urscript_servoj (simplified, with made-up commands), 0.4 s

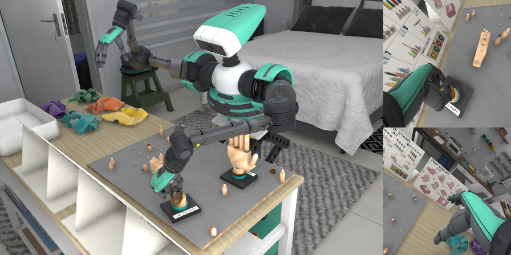R joints 119 63 -49 104 -96 113 -144, 461 -302 1193, 0 -1 -100, 100 0 0, 96, tips 15 -12 123, 21 106 124, 4 106 125, -13 107 122, -28 104 102. L joints 111 40 -101 64 118 -73 -22, 614 203 878, -37 4 -93, -63 72 28, 0, tips 17 -38 106, 19 -51 108, 7 -45 62, -10 -43 56, -22 -42 51. Torso joints 160. Base. Camera 1127 875 1512, -60 -67 -44, -72 69 -6
right: servoj([2.0717, 1.0966, -0.8615, 1.8068, -1.6677, 1.9662, -2.5170])
right: rq_move(0)
right: set_thumb([0.015, -0.012, 0.123])
right: set_index([0.021, 0.106, 0.124])
right: set_middle([0.004, 0.106, 0.125])
right: set_ring([-0.013, 0.107, 0.122])
right: set_little([-0.028, 0.104, 0.102])
left: servoj([1.9349, 0.6968, -1.7552, 1.1240, 2.0577, -1.2823, -0.3823])
left: rq_move(255)
left: set_thumb([0.017, -0.038, 0.106])
left: set_index([0.019, -0.051, 0.108])
left: set_middle([0.007, -0.045, 0.062])
left: set_ring([-0.010, -0.043, 0.056])
left: set_little([-0.022, -0.042, 0.051])
set_torso([0.160])
set_base([0.000, 0.000, 0.0000])

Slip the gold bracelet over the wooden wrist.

right: servoj([2.0718, 1.0955, -0.8619, 1.8063, -1.6681, 1.9664, -2.5167])
left: servoj([1.9344, 0.7021, -1.7574, 1.1369, 2.0526, -1.2755, -0.3748])
left: set_thumb([0.018, -0.042, 0.105])
left: set_index([0.020, -0.048, 0.106])
left: set_middle([0.007, -0.045, 0.064])
left: set_ring([-0.010, -0.042, 0.057])
left: set_little([-0.022, -0.042, 0.052])
